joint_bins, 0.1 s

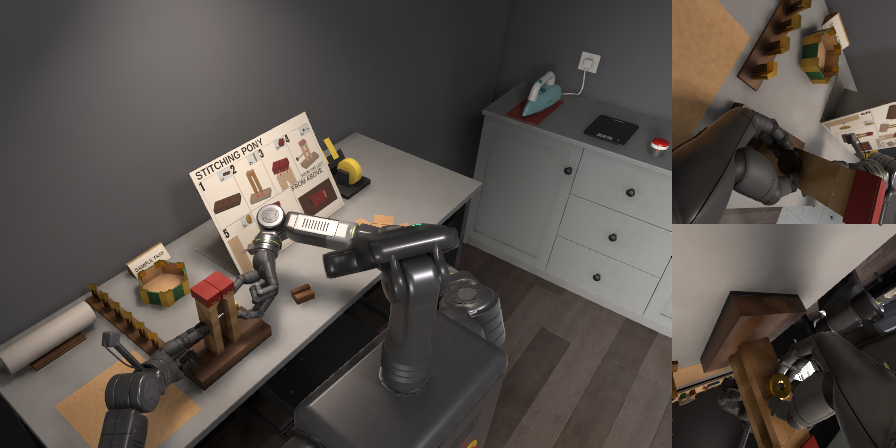R joints 69 30 -68 62 137 -96 145, 480 -59 105, -7 100 0, -77 -5 -63, 25, tips 14 26 124, 23 67 125, 6 66 125, -10 43 56, -22 42 51. L joints 37 42 -41 112 73 -48 117, 474 40 105, 6 -100 0, -64 -4 77, 25, tips 14 -27 124, 24 -67 125, 6 -67 125, -10 -43 56, -22 -42 51. Torso joints 357. Base. Camera -267 414 1000, 54 -57 -61, -73 -69 0

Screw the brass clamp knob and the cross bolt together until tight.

128 129 128 131 126 130 126 31 127 124 129 128 130 128 128 130 128 128 128 128 128 128 128 129 128 128 127 130 125 130 61 128 131 128 128 126 128 128 126 128 128 128 128 128 128 128 128 128 128 128
